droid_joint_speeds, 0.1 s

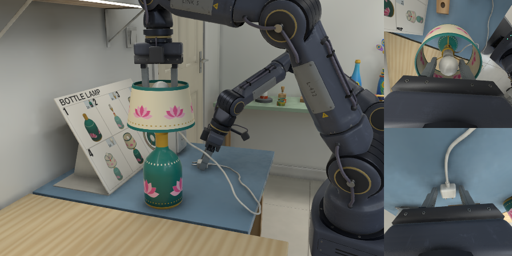R joints -5 57 37 89 -72 48 46, 542 60 15, 34 19 -92, -49 87 0, 54. L joints -2 24 0 56 -20 100 119, 505 315 292, 0 0 -100, -86 -51 0, 56. Torso joints 399. Camera -24 948 440, 54 -79 -28, -83 -56 -1

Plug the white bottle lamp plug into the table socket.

[-0.02, 0.00, -0.01, 0.00, 0.01, 0.01, 0.05, 0.87, 0.01, 0.00, 0.00, -0.02, 0.01, 0.01, 0.01, 0.86, 0.000]
